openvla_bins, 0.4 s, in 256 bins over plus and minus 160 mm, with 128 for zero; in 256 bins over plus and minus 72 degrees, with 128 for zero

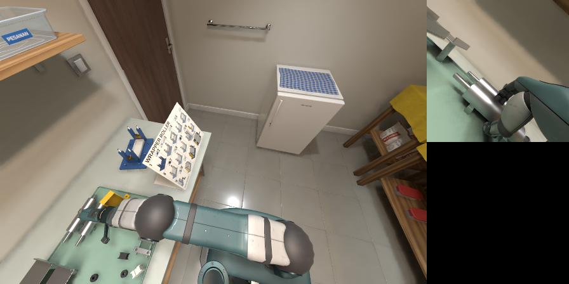R -576 362 684, -46 47 75, -87 -40 -29, 50, tips 15 14 125, 21 79 126, 4 79 125. Base. Camera 803, 0 -60 -80

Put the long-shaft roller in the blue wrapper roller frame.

129 128 128 128 128 128 90 128 135 128 128 119 128 128 121 129 128 128 128
